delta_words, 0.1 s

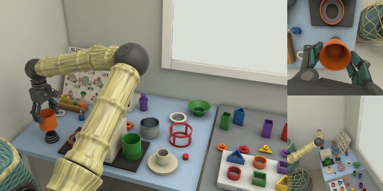R -448 789 1113, 0 100 0, -56 0 -83, 78. Base. Camera 926, -1 53 85, 100 1 0

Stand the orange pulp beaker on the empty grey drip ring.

R right 49 down 7 near 12 cw 1 close 4 B500500500
